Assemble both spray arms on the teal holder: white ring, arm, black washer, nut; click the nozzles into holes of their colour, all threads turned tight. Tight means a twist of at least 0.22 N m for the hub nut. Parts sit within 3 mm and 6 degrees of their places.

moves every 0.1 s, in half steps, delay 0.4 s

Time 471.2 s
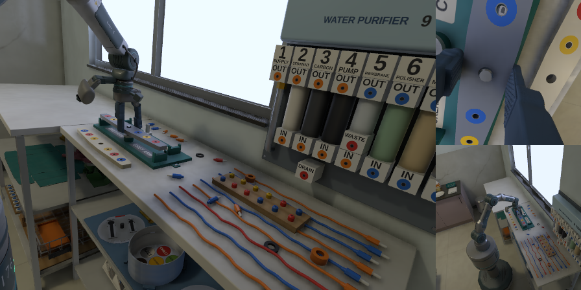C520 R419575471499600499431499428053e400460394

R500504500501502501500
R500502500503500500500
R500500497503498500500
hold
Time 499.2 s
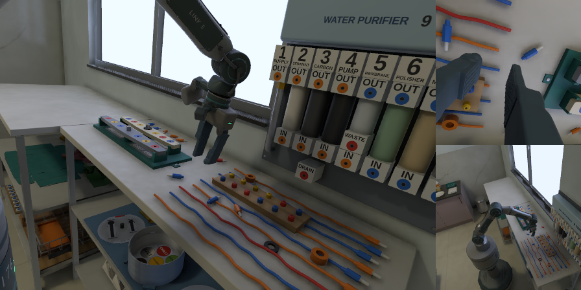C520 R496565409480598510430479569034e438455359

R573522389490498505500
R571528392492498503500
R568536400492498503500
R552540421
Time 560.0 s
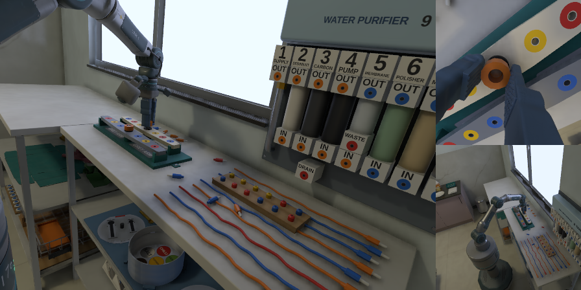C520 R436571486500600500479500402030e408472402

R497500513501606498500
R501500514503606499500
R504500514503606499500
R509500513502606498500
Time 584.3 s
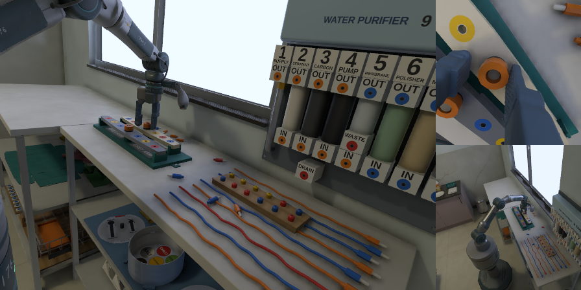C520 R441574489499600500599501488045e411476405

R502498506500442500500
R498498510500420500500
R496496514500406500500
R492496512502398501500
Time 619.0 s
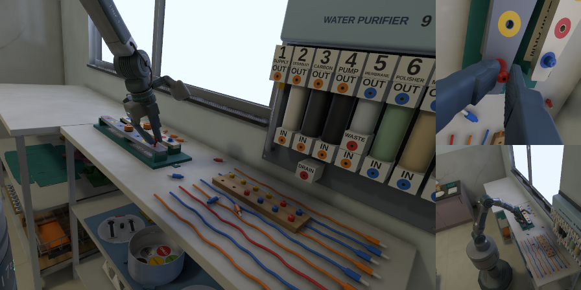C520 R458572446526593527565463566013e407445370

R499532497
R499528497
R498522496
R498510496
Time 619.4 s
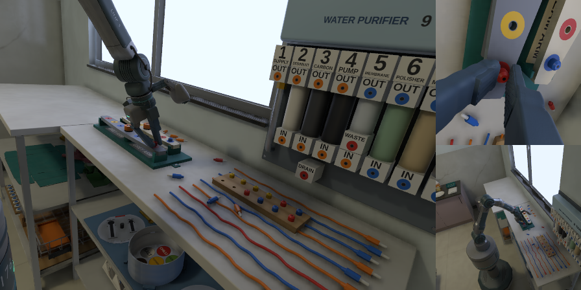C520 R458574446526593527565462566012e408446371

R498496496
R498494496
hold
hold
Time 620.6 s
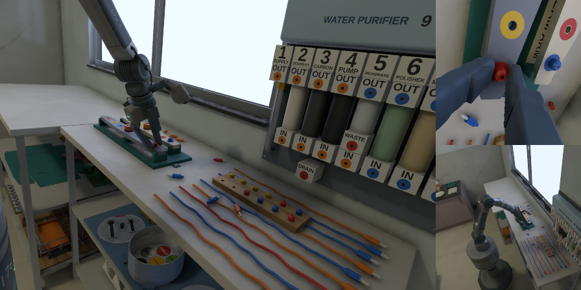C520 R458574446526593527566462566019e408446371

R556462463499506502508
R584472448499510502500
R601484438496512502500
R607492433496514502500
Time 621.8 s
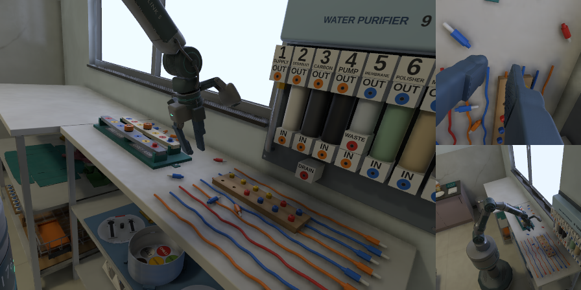C520 R497565423526594520578467554027e423447361

R585532447497510501500
R559536463498506499500
R529526480501504498500
R509512492
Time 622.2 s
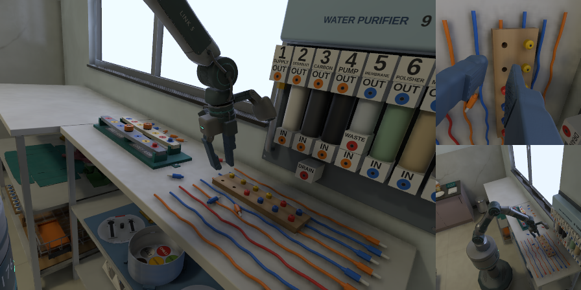C520 R519569410526595515584470545027e435453359

hold
hold
hold
hold
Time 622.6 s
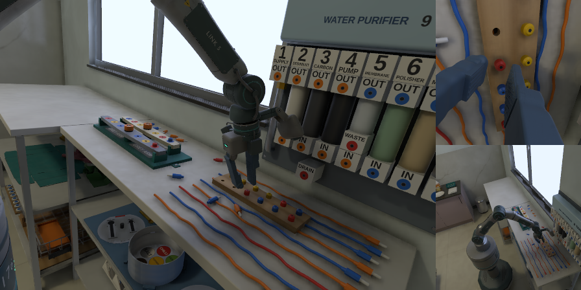C520 R532576402526596513587471541027e445460357

hold
R498496501
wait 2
R496498499
hold
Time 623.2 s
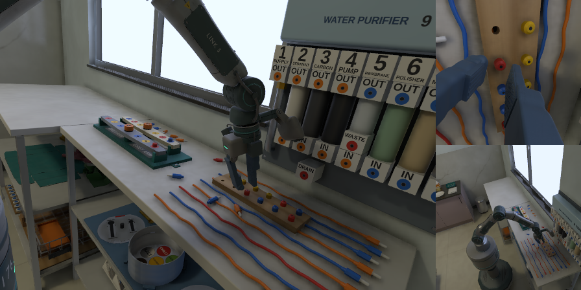C520 R533577402526596514587471540027e446460357

R498498501500500500492
R501504502
R505510504
R504516501
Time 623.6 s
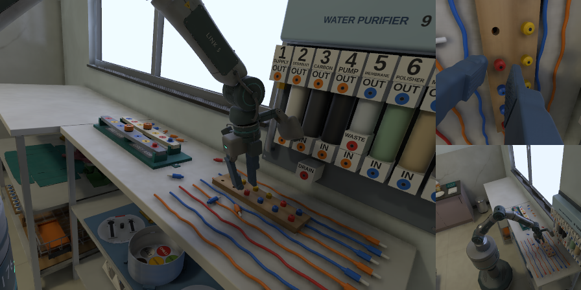C520 R532576402526596514587471540027e445460358

R500518500
R498524499
R498526499
R498518499
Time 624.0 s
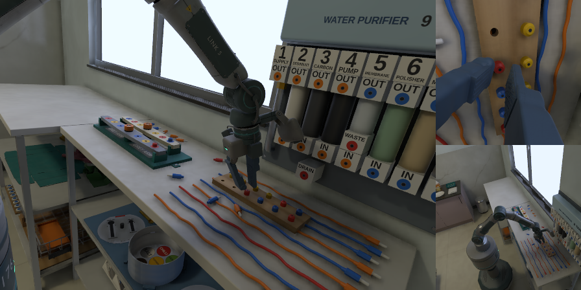C520 R533579403526596513587471540019e447462358

R498504499501500498489
hold
hold
hold
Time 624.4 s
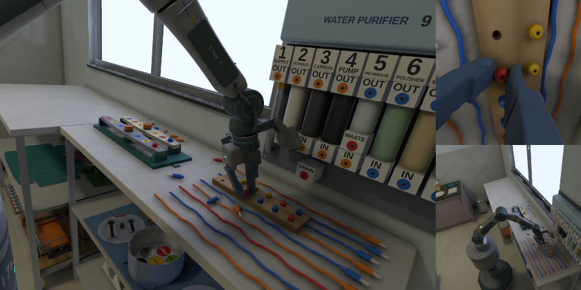C520 R533584403526596513587471540019e449464359

hold
hold
R498494499
R499480498
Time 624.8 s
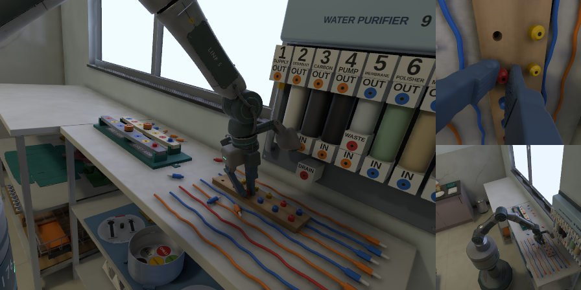C520 R533584403527595514587470540013e449464359

R496460501
R480444511
R460438524498498499500
R436442548498494499500
R417448569501490498500
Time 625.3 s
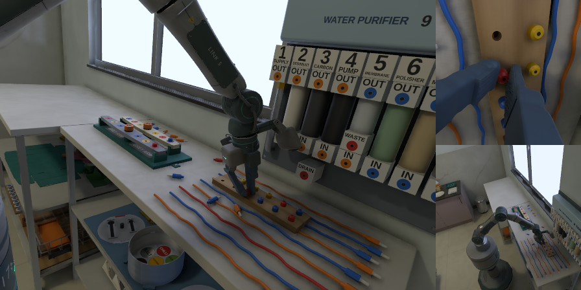C520 R533583403527595514587470540012e448463359

R405462582501488498500
R405470584501488498500
R406478588503486499500
R407480589503486497500
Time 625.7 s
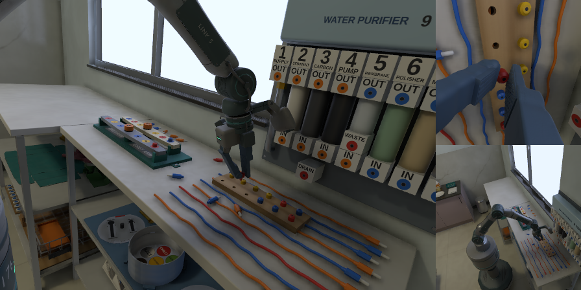C520 R526571408527595514586470542012e440456359

R406486590503484497500
R405490590503484497500
R405494589503484497500
R407494588504484497500
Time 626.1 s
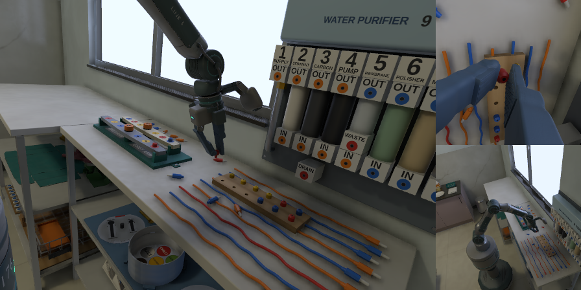C520 R506565425528595516581468549012e428451364

R407498590504486497500
R409504589503488499500
R409514588503488499500
R415520585503488499500
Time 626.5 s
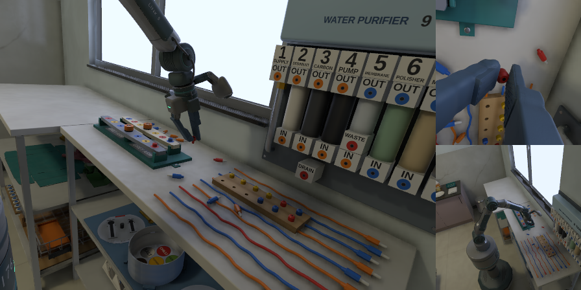C520 R487563444529594521574465557012e418449370

R437526564503492499500
R460530541503496499500
R482520517
hold
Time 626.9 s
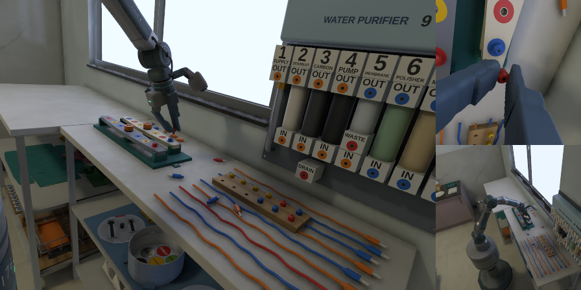C520 R468564463528593524568463563012e411451378

R499496497
hold
hold
hold
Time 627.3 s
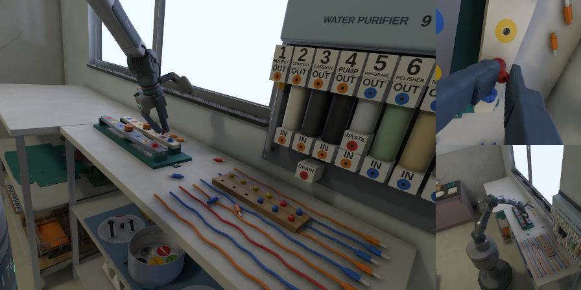C520 R458570474528592526565462565012e409455385

R501496496
hold
R501496496
hold
hold
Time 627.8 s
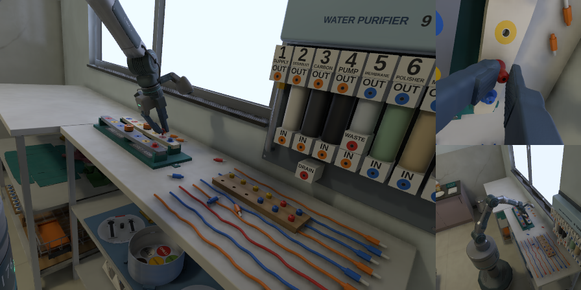C520 R458570474528592526565462565012e409455385

R501502496
R501508496502498501500
R499514497
R499516497
R499518497
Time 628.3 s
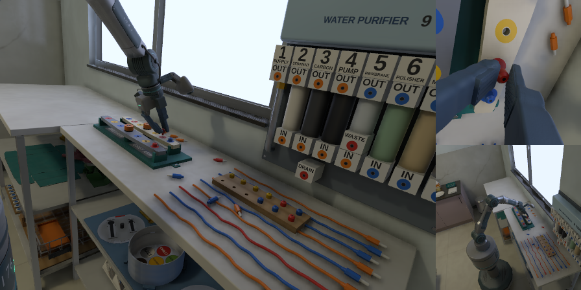C520 R458570473528592527565462565012e409455385

R499522497
R499528497
R499534497499500502500
hold
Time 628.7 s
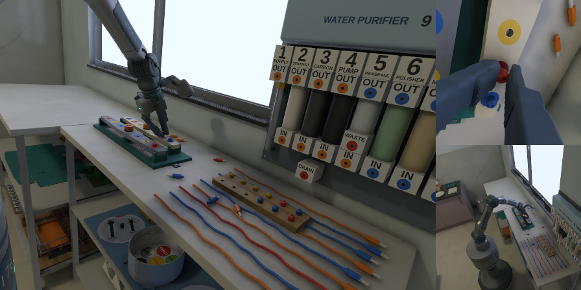C520 R458573473527592528565461566012e409456386

hold
R499510494
R499498494
R498494496
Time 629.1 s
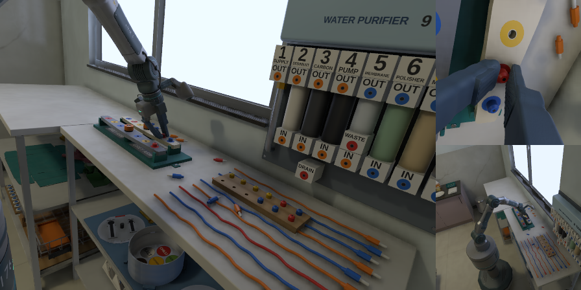C520 R458575473527592528565461565012e410457387

hold
hold
hold
hold
R498494496500500500510
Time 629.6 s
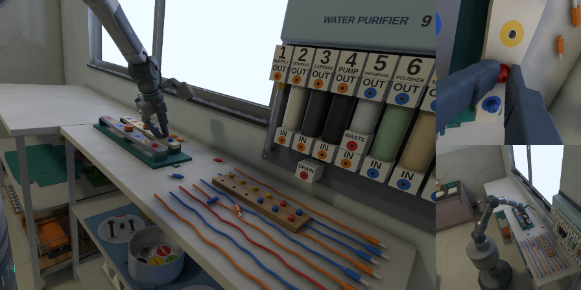C520 R458575473527592527565462566013e410457387

R498494496500500500506
hold
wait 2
R499500497
R499492497
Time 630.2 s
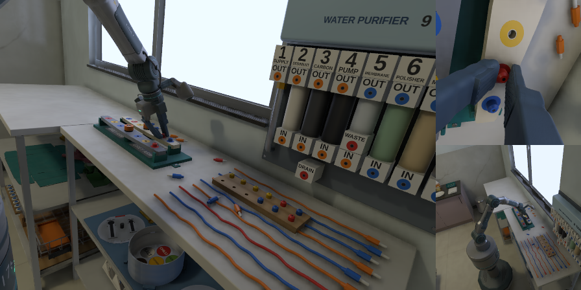C520 R458574473527592527565462565019e410456387

R499478497
R508462484500502500500
R527456460500504500500
R553462432500506500508
R576474411499508502500
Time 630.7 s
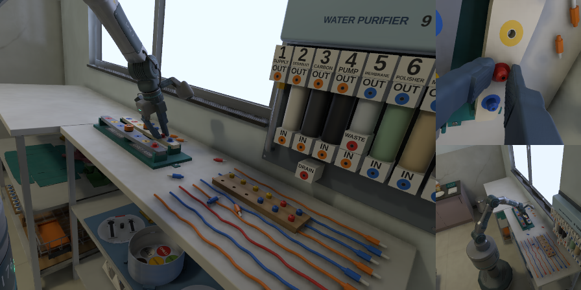C520 R458574473527592527565462566019e410456386

R590484401498510503500
R595490397498512503500
R595494397496514502500
R597498397496514502500
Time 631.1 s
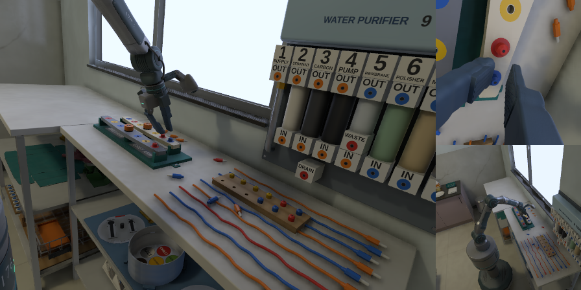C520 R464567466527592527567462564019e410452380

R597502398496514503500
R599504398496516503500
R598506399497516501500
R598508400497516501500
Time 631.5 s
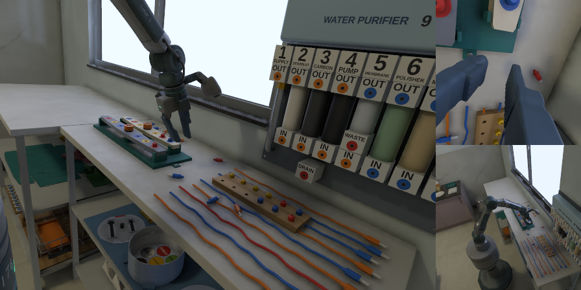C520 R486565443527594523573465558027e420449368

R600512402497514501500
R600514405497514503500
R601518406497512501500
R599524409497510501500
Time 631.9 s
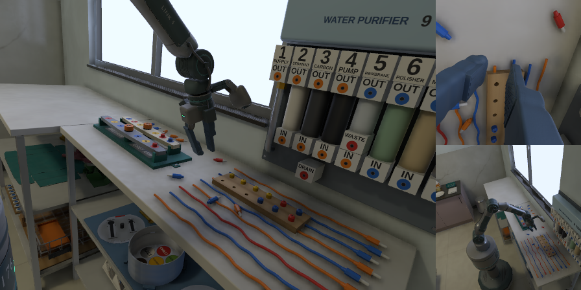C520 R504566425527594519579467552027e427450363

R588530424498508499500
R568534449498506499500
R541526475
R517512493
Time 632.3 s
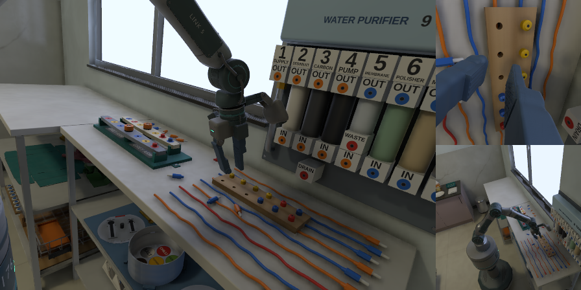C520 R528570403526595515585470544027e442457356

hold
R496496499501500498500
hold
R498498499
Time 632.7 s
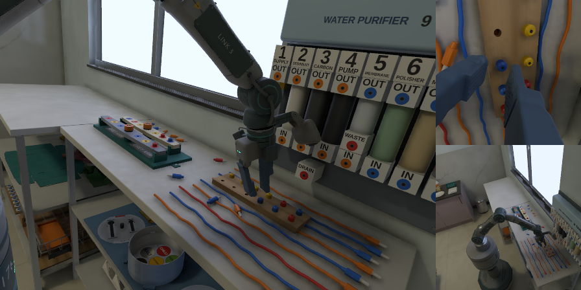C520 R540576394526596513587471541027e450463354

R499502502500500500492
R500508506
R502514507
R501518504
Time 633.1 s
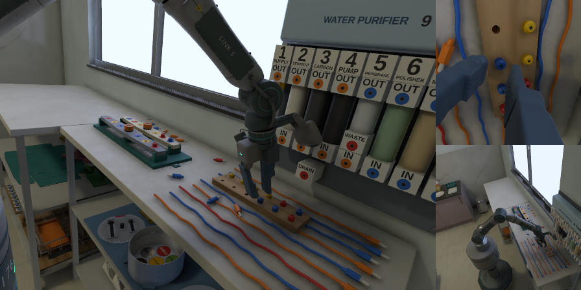C520 R541576394526596513586470541027e450463354

R500522500
R498528499
R498522499
R498510499
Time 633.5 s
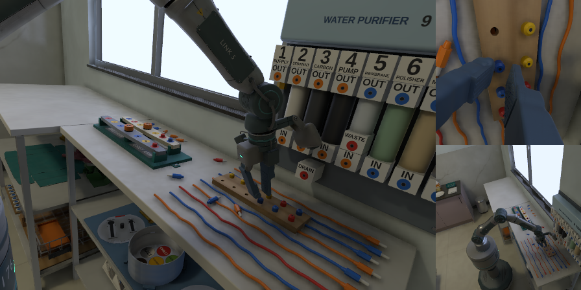C520 R542579395526596513586471541019e452465355

R498500499501500498489
hold
hold
hold
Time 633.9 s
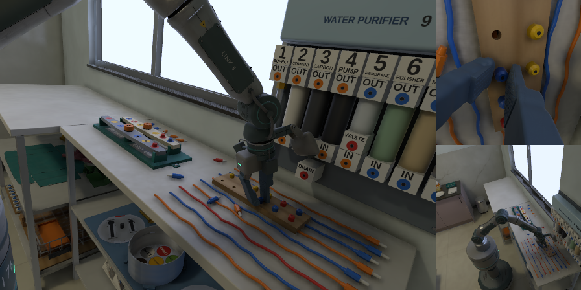C520 R542584395526596513586471541019e453467355

hold
hold
R498488499
R498472499
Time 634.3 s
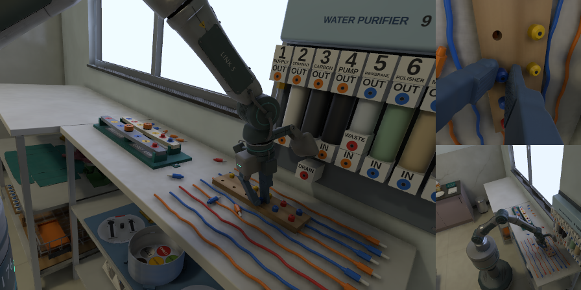C520 R542584395527595513586470541013e453467355

R485452508
R464440523500498500500
R437442542500496500500
R412452561501492498500
